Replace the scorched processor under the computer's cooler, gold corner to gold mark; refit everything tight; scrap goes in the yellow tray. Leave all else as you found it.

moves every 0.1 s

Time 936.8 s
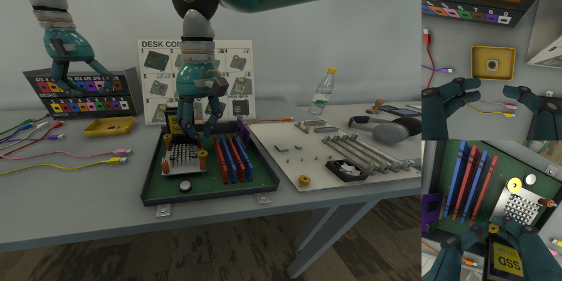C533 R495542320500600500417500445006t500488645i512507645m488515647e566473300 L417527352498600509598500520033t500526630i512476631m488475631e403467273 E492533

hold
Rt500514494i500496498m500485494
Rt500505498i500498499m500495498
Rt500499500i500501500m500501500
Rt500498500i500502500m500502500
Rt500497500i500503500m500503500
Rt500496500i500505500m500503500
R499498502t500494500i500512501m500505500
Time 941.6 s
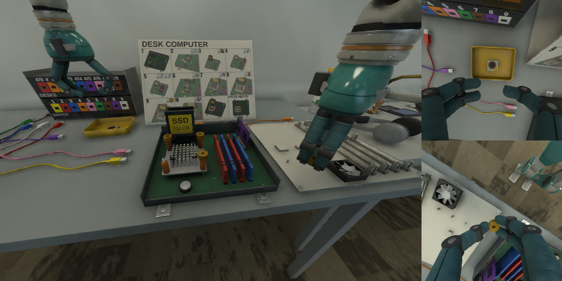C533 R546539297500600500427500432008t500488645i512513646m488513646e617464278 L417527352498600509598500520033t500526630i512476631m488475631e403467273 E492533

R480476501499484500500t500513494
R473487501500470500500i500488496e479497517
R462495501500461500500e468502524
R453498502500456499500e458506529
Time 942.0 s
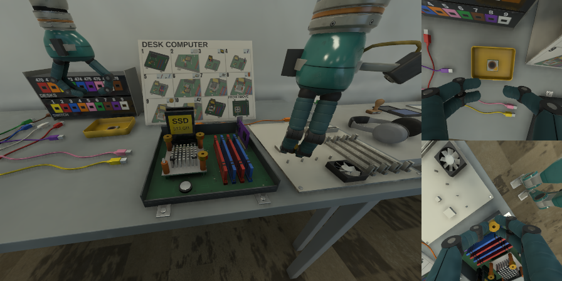C533 R533534298500600500465500406008t500488645i512513647m488513646e608463285 L417527352498600509598500520033t500526630i512476631m488475631e403467273 E492533

R447501502500453499500e451508529
R444500502500452500500i500488495m500490496e448507526
R445499502500452500500t500515493i500487494m500488495e447504521
R445500501500451500500i500486494
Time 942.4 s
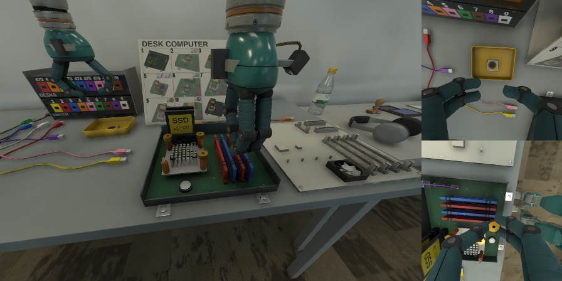C533 R509534299500600500535499406008t500488645i512513646m488513646e586465297 L417527352498600508598500520033t500526630i512476631m488475631e403467273 E492533

R445499502500451500500
R447500502500452500500
R455501501500453500500
R463501501501456501500
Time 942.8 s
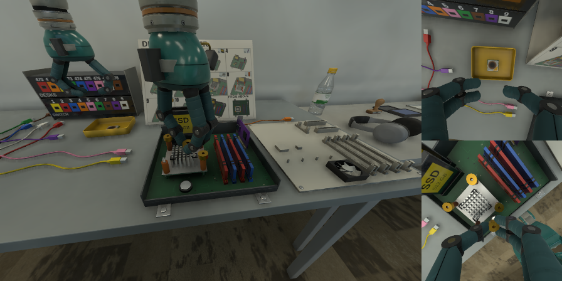C533 R490534299501600499583499445008t500488645i512513646m488513646e564467300 L417527352498600508598500520033t500526630i512476631m488475631e403467273 E492533

R470504501501467501500
R475506501500480500500
R482510501500490500500
R488511501
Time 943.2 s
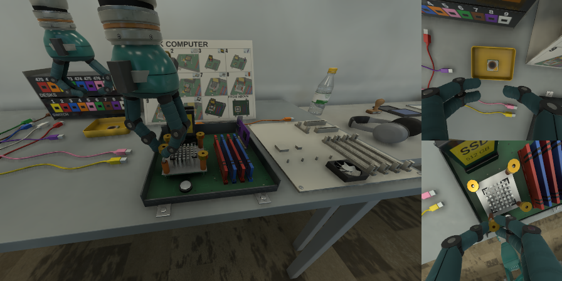C533 R478537300501600500597499477008t500488645i512513646m488513646e553469300 L417527352498600509598500520033t500526630i512476631m488475631e403467273 E492533

R495508500
hold
hold
hold
R500503500
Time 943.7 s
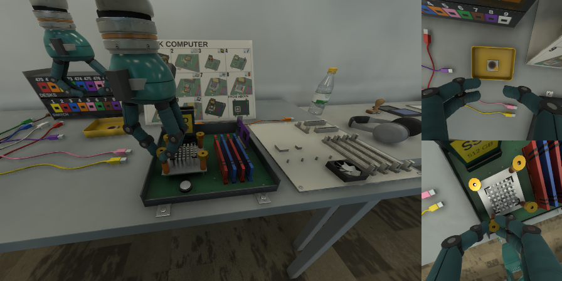C533 R477538300500600500597500477008t500488645i512513646m488513646e551470300 L417527352498600509598500520033t500526630i512476631m488475631e403467273 E492533

R499506500
R499507500
R500506501500504500500
R501504501500522500500e501500500
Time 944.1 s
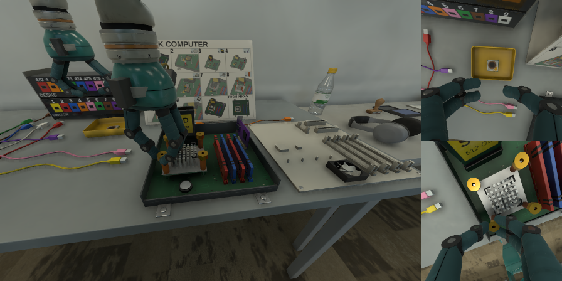C533 R477541300500600500597500475008t500488645i512513646m488513646e551472300 L417527352498600509598500520033t500526630i512476631m488475631e403467273 E492533

R501502500500542501500e502500500
R502500501500552501500
R502500501500554501500
R501501500500554500500
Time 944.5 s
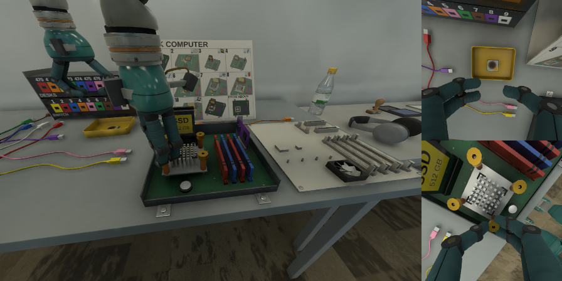C533 R478541300500600500558500419008t500488645i512512646m488513646e552473299 L417527352498600508598500520033t500526630i512476631m488475631e403467273 E492533

R501500500500554500500
R501500500500554501500e501502500
R501501500500555501500
R501500499500555501500
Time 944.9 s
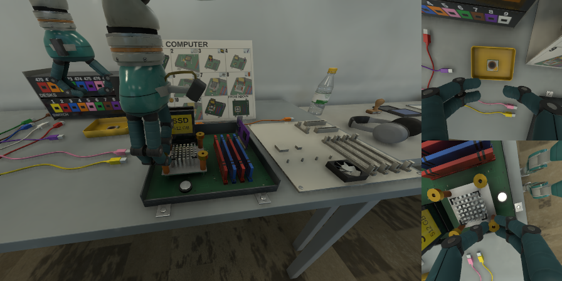C533 R478541300500600500481500402008t500488645i512512646m488513646e553474299 L417527352498600509598500520033t500526630i512476631m488475631e403467273 E492533

R501500499500554500500
R501500499500554500500e500503499
R500500499500554501500
R500501499500554501500
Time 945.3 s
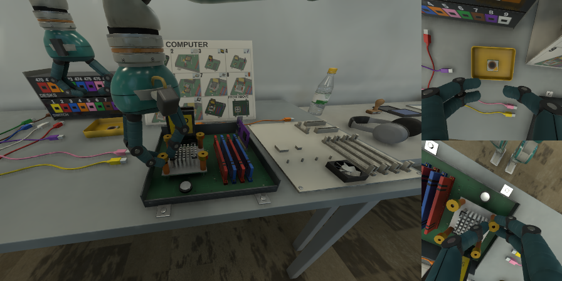C533 R479542300500600500423500437008t500488645i512512646m488513646e553476299 L417527352498600509598500520033t500526630i512476631m488475631e404467273 E492533

R500501499500555501500
R499500499500554500500e499504500
R499500499500554500500
R499501500500554501500
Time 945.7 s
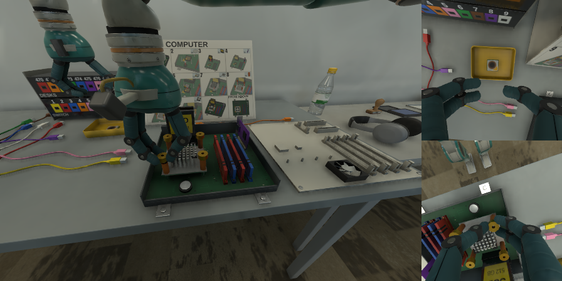C533 R479541299500600500402500522008t500488645i512512646m488513646e553479299 L417527352498600508598500520033t500526630i512476631m488475631e403467273 E492533

R499501500500554501500
R499500500500555500500e499505499
R499500500500555500500
R499501501500554500500
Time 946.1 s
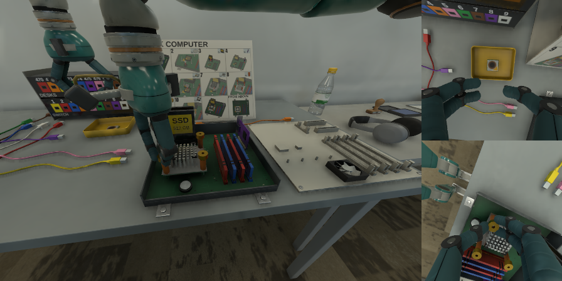C533 R478541299500600500440500580008t500488645i512512646m488512646e553482298 L417527352498600509598500520033t500526630i512476631m488475631e403467273 E492533

R499501501500554501500
R499500501501554500500e499506498
R499500501501555500500
R499501501500555500500
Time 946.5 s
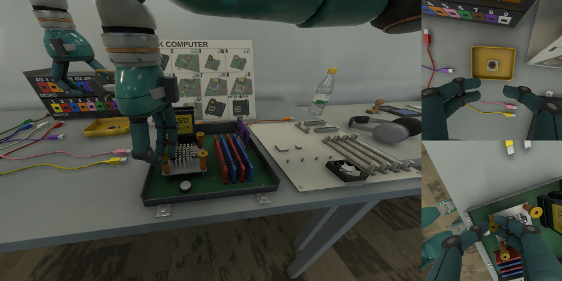C533 R478541299500600500515500599008t500488645i512512646m488512646e552485297 L417527352498600509598500520033t500526630i512476631m488475631e403467273 E492533

R500501502500555501500
R500501502500554501500e500508498
R500501502500550500500
R501501501500532500500
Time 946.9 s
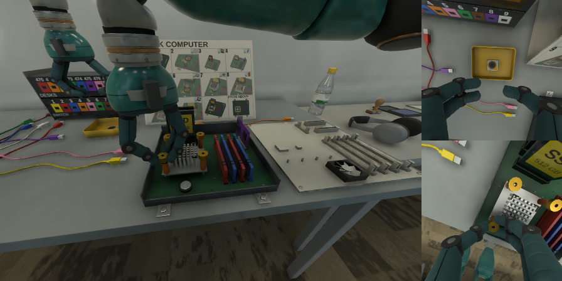C533 R477541299500600500586500551008t500487645i512512646m488512646e552489296 L417527352498600509598500520033t500526630i512476631m488475631e403467273 E492533

R501500501500512500500
hold
hold
Rt500512494i500491496m500492497
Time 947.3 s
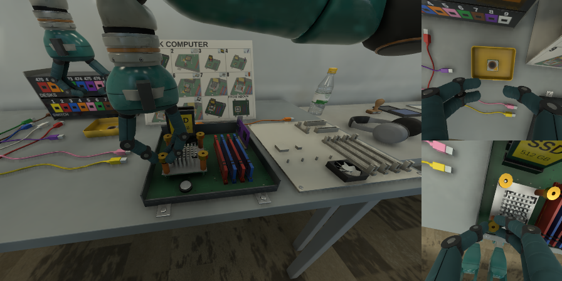C533 R477541299500600500591500541008t500487645i512512646m488512646e552490296 L417527352498600509598500520033t500526630i512476631m488475631e403467273 E492533

R501501500500496499500t500504498i500497499m500497499
R501501500500478499500t500499500i500501500m500501500
R501500500500457500500t500498500i500502500m500502500
R501500500500447500500t500498500i500503500m500504500
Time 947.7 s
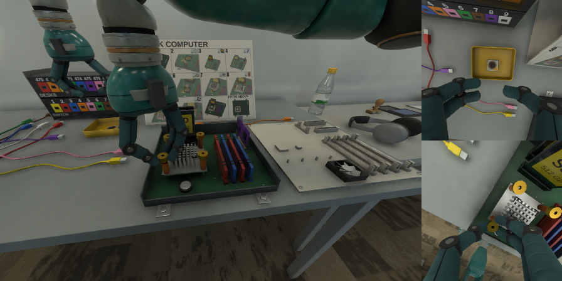C533 R478541299500600500574500568012t500485646i512514646m488513646e552488296 L417527352498600509598500520033t500526630i512476631m488475631e403467273 E492533

R501500500500446500500t500497500i500504500m500505500e502488503
R501500499500446500500
R502500499500446499500m500501500
R501500499500446499500t500499500
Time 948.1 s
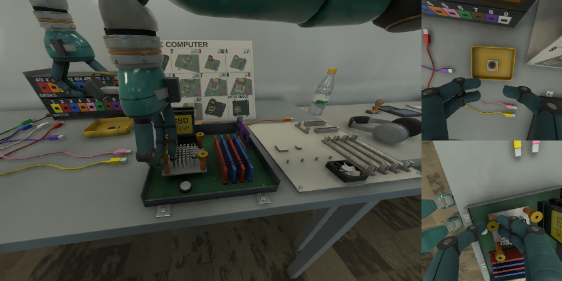C533 R478542299500600500493500600019t500482646i512517646m488518646e553484297 L417527352498600508598500520033t500526630i512476631m488475631e404467273 E492533

R500499500500446500500t500499500i500501500
R500500501500445500500t500499500m500501501
R501500501500446499500
R501500501500446499500e500490502
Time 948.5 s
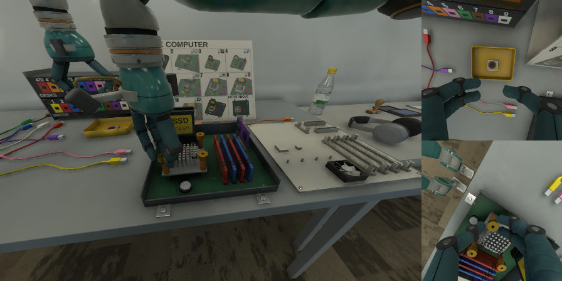C533 R478542299500600500423500564020t500481646i512518646m488518647e553481298 L417527352498600509598500520033t500526630i512476631m488475631e404467273 E492533

R501500501499446499500
R501500501500445499500
R500500501500446500500
R499500501500446500500
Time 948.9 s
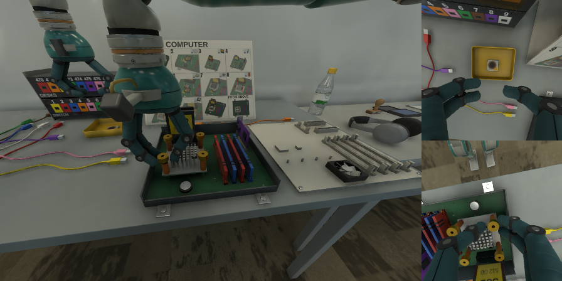C533 R479542300500600500400500499021t500481646i512518646m488519647e553478299 L417527352498600509598500520033t500526630i512476631m488475631e404467273 E492533

R499499501500445499500
R499499501500446499500
R499500501499446499500e499492501
R500500501499446500500
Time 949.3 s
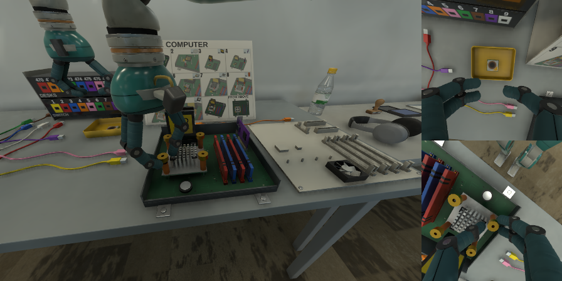C533 R478542300500600500439500421021t500481646i512518646m488519647e553476299 L417527352498600509598500520033t500526630i512476631m488475631e404467273 E492533

R500500501500445500500
R499500500500446500500
R498500500500446499500
R499500500500446499500
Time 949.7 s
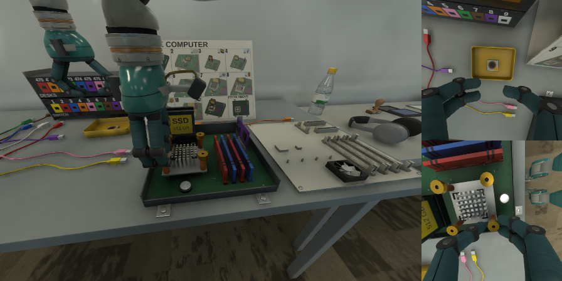C533 R478541300500600500515500401021t500481646i512518646m488519647e552474299 L417527352498600509598500520033t500526630i512476631m488475631e403467273 E492533

R499500499500446500500e499493501
R499500499500446500500
R499499500500446500500
R499499499500446500500
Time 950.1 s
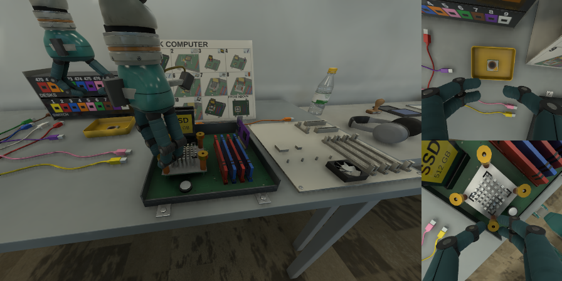C533 R478541300500600500581500442021t500481646i512518646m488519647e552472300 L417527352498600509598500520033t500526630i512476631m488475631e403467273 E492533

R500500499500449499500t500505500i500496500m500496500
R500500499500467499500m500495500
R500500500500488500500t500505500i500496500m500495500
Rt500506500i500495500m500495500
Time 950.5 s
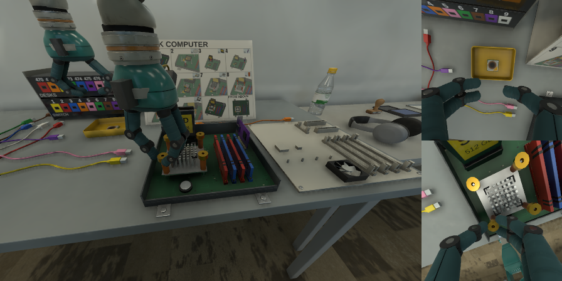C533 R478541300500600500597500477012t500485646i512514647m488515647e551471300 L417527352498600509598500520033t500526630i512476631m488475631e403467273 E492533

Rt500501500i500495500m500499500
Rt500502499i500499500m500498499
Rt500508496i500496498m500493497
Rt500514494i500492496m500490496
hold
R500500500500504500500i500492497m500490497
R501500500500523500500t500513494m500490496
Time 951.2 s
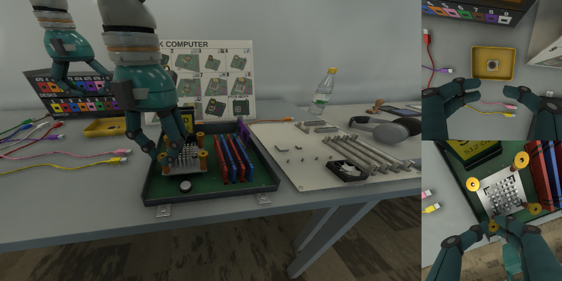C533 R477541300500600500597500475009t500487645i512512646m488513646e551472300 L417527352498600509598500520033t500526630i512476631m488475631e403467273 E492533

R501500501500543500500e501500500
R501500501500552501500t500514494i500492497m500490496
R501500501500554501500t500515493i500491496m500489496
R501500500500554500500i500490496
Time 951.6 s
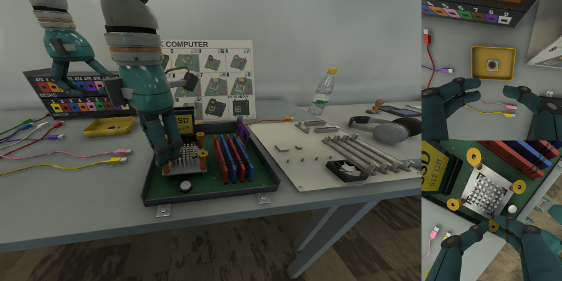C533 R478541300500600500558500418008t500487645i512512646m488513646e552473300 L417527352498600509598500520033t500526630i512476631m488475631e403467273 E492533

R501500500500554500500e500501500
R501500500500554500500m500488495
R501500500500554500500t500515493
R501500500500555501500
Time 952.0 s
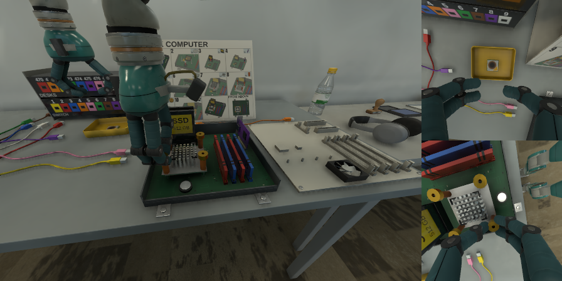C533 R478541300500600500492500400008t500487645i512512646m488513646e552474299 L417527352498600509598500520033t500526630i512476631m488475631e403467273 E492533

R501500499501555501500
R501500499500554500500e501502499
R500500499500554500500
R500500499500554500500
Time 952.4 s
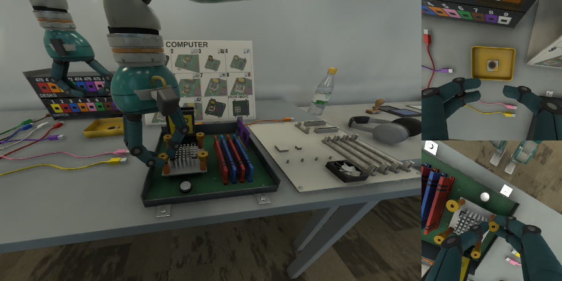C533 R479542300500600500423500437008t500487645i512512646m488513646e553476299 L417527352498600509598500520033t500526630i512476631m488475631e404467273 E492533

R500500499500554501500
R500500500500554501500t500516492i500489495m500487495
R500500500500554500500e500504500
R499500500500554500500t500517492
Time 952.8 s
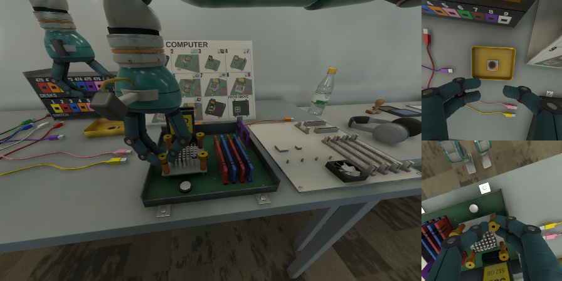C533 R479542299500600500401500512008t500487645i512512646m488513646e553479299 L417528352498600509598500520033t500526630i512476631m488475631e403467273 E492533

R499500500501555500500
R499500500501554501500
R499500500500554501500e500505499
R499500501500554501500
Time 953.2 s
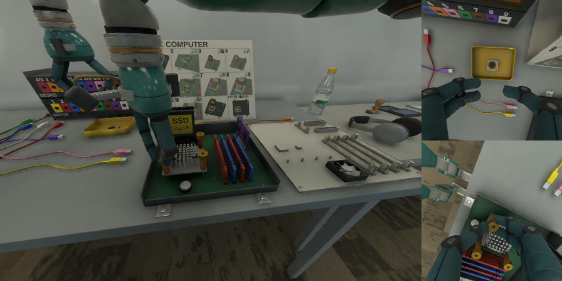C533 R478541299500600500447500585008t500488645i512512646m488513646e553481298 L417527352498600509598500520033t500526630i512476631m488475631e403467273 E492533

R499500501500555500500
R499500501500555500500
R499500501500554500500
R500500501500554501500e499506498
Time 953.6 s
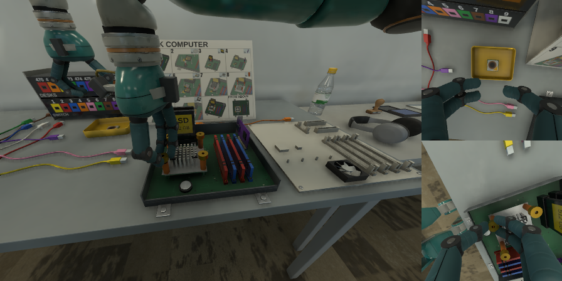C533 R478541299500600500525500597008t500487645i512512646m488512646e552485297 L417527352498600509598500520033t500526630i512476631m488475631e403467273 E492533

R500500501500555501500
R500500502500555500500
R500500502500550500500t500513494i500492497m500490496
R501500501501532500500t500504498i500497499m500497499
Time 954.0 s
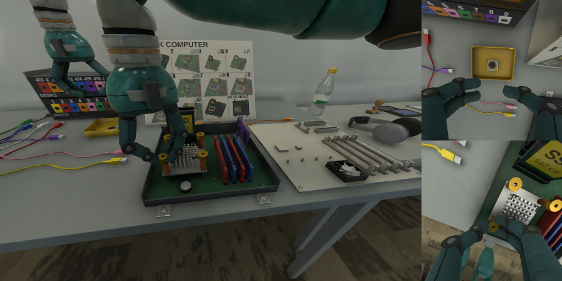C533 R477542299500600499581500558008t500487645i512512646m488512646e552489296 L417527352498600509598500520033t500526630i512476631m488475631e404467273 E492533

R501500500501509500500t500499500i500501500m500501500
R501500500500480499500t500498500i500502500m500502500
R501500499499457499500t500498500i500504500m500504500
R501500499500447500500t500497500i500504500m500504500e502488504
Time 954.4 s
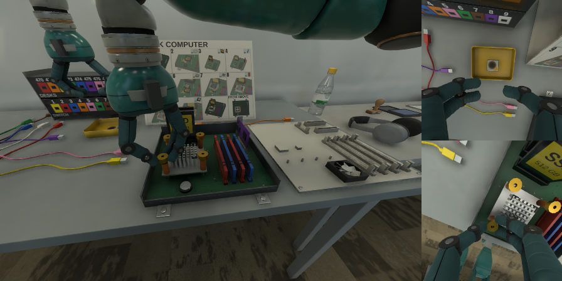C533 R478542299500600500580500560013t500484646i512514646m488514646e552488296 L417527352498600509598500520033t500526630i512476631m488475631e404467273 E492533

R501500499500446500500
R501500500500446499500i500501500
R500500500500446500500t500499500i500501500m500501500
R501500500500446500500m500501500
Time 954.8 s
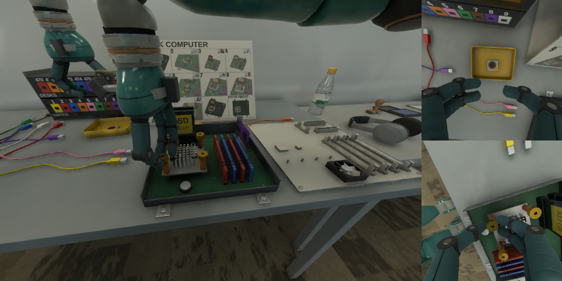C533 R478542299500600500502500600019t500482646i512517646m488518646e553484298 L417527352498600509598500520033t500526630i512476631m488475631e404467273 E492533

R501500500500446499500t500499500i500501501
R501499500500445499500
R501499501499446499500i500501500e501490502
R501500501499446499500
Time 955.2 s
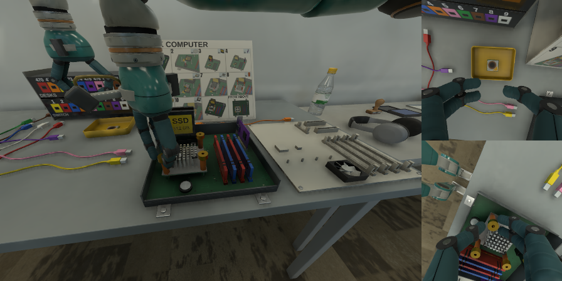C533 R479541299500600500430500571020t500481646i512518647m488518646e553480298 L417527352498600509598500520033t500526630i512476631m488475631e403467273 E492533

R500500501500446500500
R500500501500446500500
R500500501500445500500
R500500501500445499500
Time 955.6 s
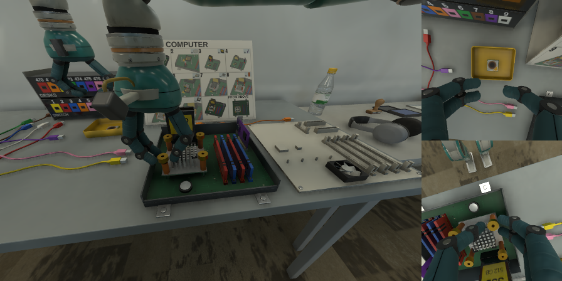C533 R479541300500600500400500499021t500481646i512518646m488518646e553478299 L417527352498600509598500520033t500526630i512476631m488475631e404467273 E492533

R500500501500446499500e499491501
R499500501500446500500
R499500501500446500500
R499500501500446499500
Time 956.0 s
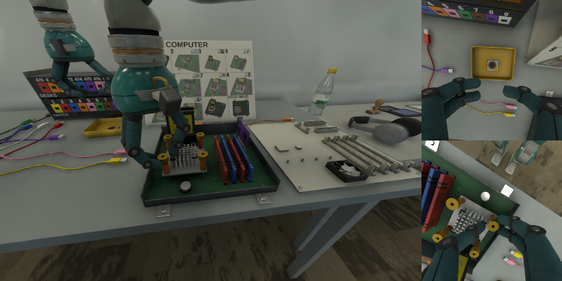C533 R478542300500600500432500427021t500481646i512518646m488518646e553476299 L417527352498600509598500520033t500526630i512476631m488475631e404467273 E492533

R499499501500446499500
R499500500500446499500
R499500500500446500500
R499500500500446500500e499494501
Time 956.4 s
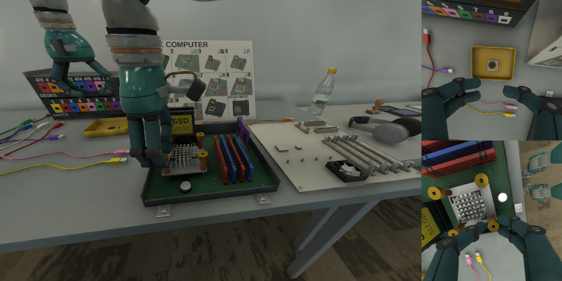C533 R478542300500600500505500400021t500481646i512518646m488518646e552474299 L417527352498600509598500520033t500526630i512476631m488475631e404467273 E492533

R499500500500446499500
R499500499500445499500
R499500499500445500500
R500500499500446500500
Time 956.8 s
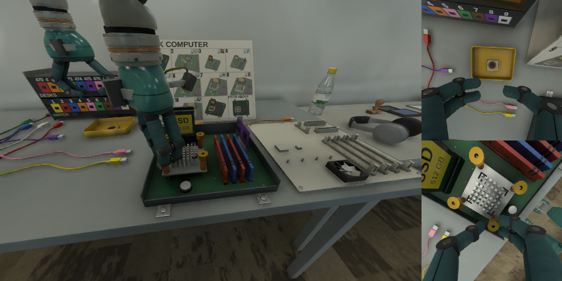C533 R478541300500600500568500427021t500481646i512518646m488518646e552472299 L417527352498600509598500520033t500526630i512476631m488475631e403467273 E492533

R500500499500450499500t500505500i500497500m500496500
R500500500500469499500i500496500m500495500e498495500
R499500500500488500500t500506500i500496500
Rt500506500i500496500m500495500
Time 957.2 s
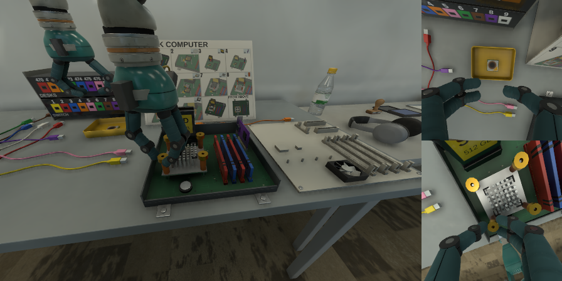C533 R478541300500600500597500477013t500485646i512515646m488515647e551471299 L417527352498600509598500520033t500526630i512476631m488475631e404467273 E492533

Rt500501500i500496501m500499500
Ri500499500m500500499
Rt500508496i500496498m500494497
Rt500515494i500492496m500489496
Rt500514494
R501500500500504500500
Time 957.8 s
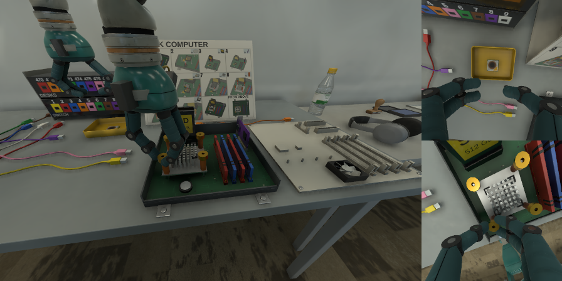C533 R477542300500600500597500477009t500488645i512513646m488514646e551471299 L417527352498600508598500520033t500526630i512476631m488475631e404467273 E492533

R501500500500523500500
R501500501500543500500
R501500501500552501500t500514494i500491497m500489496
R501500500500553501500t500512495i500493497m500490497e502501500
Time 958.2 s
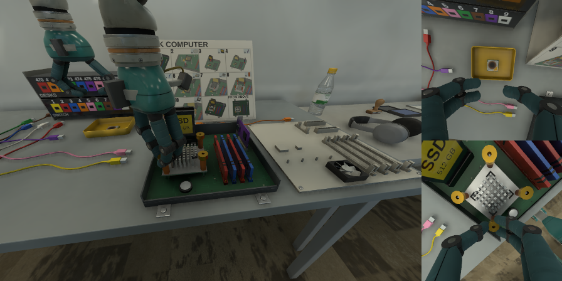C533 R478542300500600500579500439008t500488645i512513646m488514646e552473299 L417527352498600509598500520033t500526630i512476631m488475631e404467273 E492533

R501500500500554500500
R501500500500554500500
R501500500500554501500
R501500500500555501500
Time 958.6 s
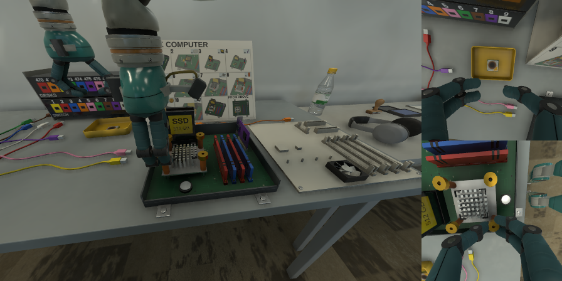C533 R478542300500600500502500400008t500488645i512513646m488513647e552474299 L417527352498600509598500520033t500526630i512476631m488475631e404467273 E492533

R501500499500555501500e501502500
R500500499500554500500
R500500499500554500500
R500500499500554501500t500513494i500492497m500490496
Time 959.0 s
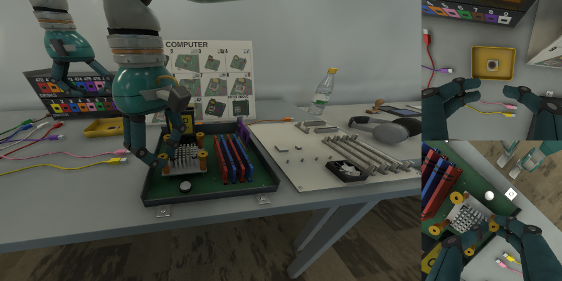C533 R479542300500600500437500423008t500488645i512513646m488513647e553475299 L417527352498600509598500520033t500526630i512476631m488475631e404467273 E492533

R500500499500555501500t500515493i500491496m500489495
R500500499500554500500t500516492i500490496m500487495e500504500
R499500499500554500500t500517492i500489496
R499500500500554501500t500512495i500493498m500491497
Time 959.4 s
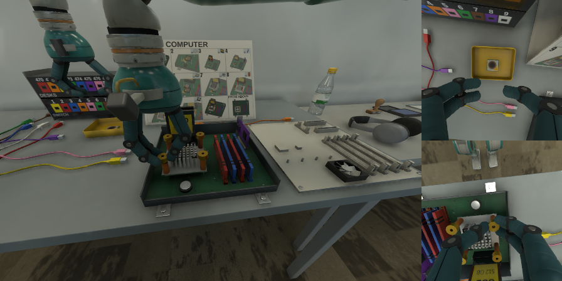C533 R479542299500600500400500502008t500488645i512512646m488513646e553478299 L417527352498600508598500520033t500526630i512476631m488475631e403467273 E492533

R499500500500555501500t500514494i500492497m500490496
R499500500500554500500t500515493i500490496m500488495e499504499
R499500500500554500500t500517492i500489495m500487495
R499500501501555500500
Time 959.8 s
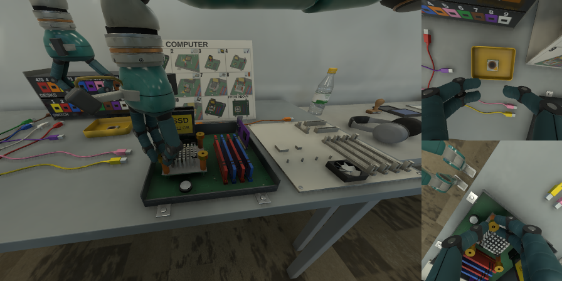C533 R479542299500600500432500573008t500488645i512512646m488513646e553480299 L417527352498600509598500520033t500526630i512476631m488475631e403467273 E492533

R499500501501554500500
R499500501500555501500
R499500501500554501500e500506498
R500500501500554500500
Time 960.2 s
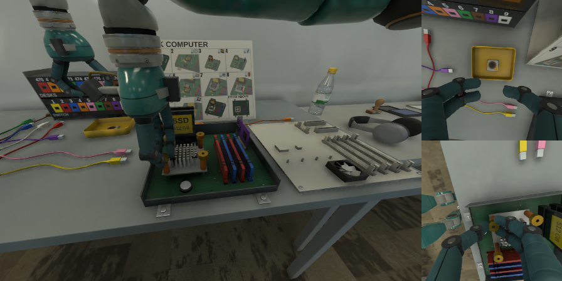C533 R478542299500600500505500600008t500488645i512512646m488513646e553484298 L417527352498600509598500520033t500526630i512476631m488475631e403467273 E492533

R500500502500554500500
R500500502500555500500
R500500502501555500500
R501500501501551500500t500513494i500492497m500490496e500506499
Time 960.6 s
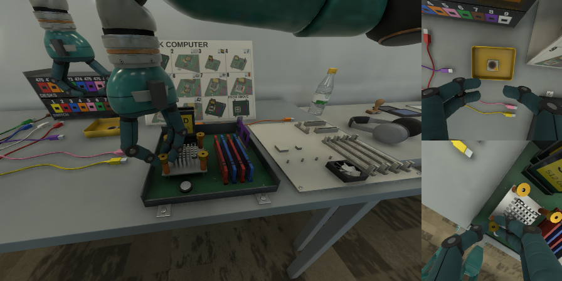C533 R477542299500600500576500565008t500488645i512512645m488513646e552488296 L417527352498600509598500520033t500526630i512476631m488475631e404467273 E492533

R501500501500532500500t500505498i500497499m500497499
R501500501500508500500t500499500i500501500m500501500
R501500500500479500500t500498500i500502500m500502500
R501500499500457500500t500497500i500504500m500503500
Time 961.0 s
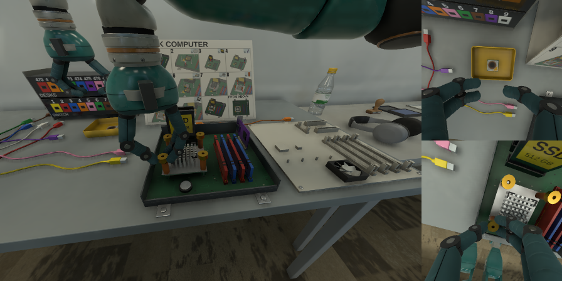C533 R477541299500600500585500553012t500485646i512514646m488514647e552488297 L417527352498600509598500520033t500526630i512476631m488475631e403467273 E492533

R501500499500448499500t500497500i500504500m500505500
R501500499500446499500t500498499
R501500500500445500500i500501500m500502500
R501500500500446500500t500498500e502489503
